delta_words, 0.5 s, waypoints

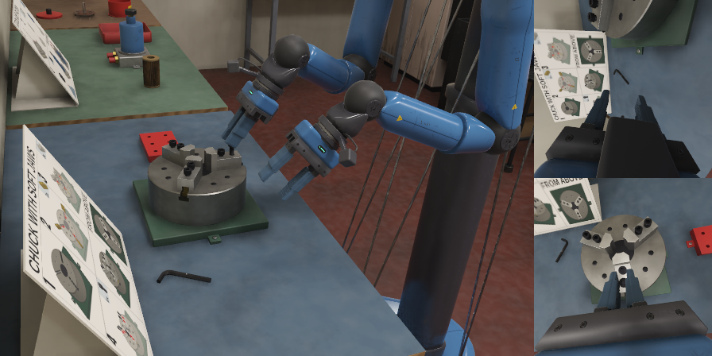R -46 520 1103, -53 82 -21, -36 0 93, 15. L 48 517 910, -68 70 -21, 70 71 7, 48. Base. Camera 685, 3 49 87, 100 -6 0

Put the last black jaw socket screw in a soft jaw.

R down 10 close 15 L right 0 B500500500
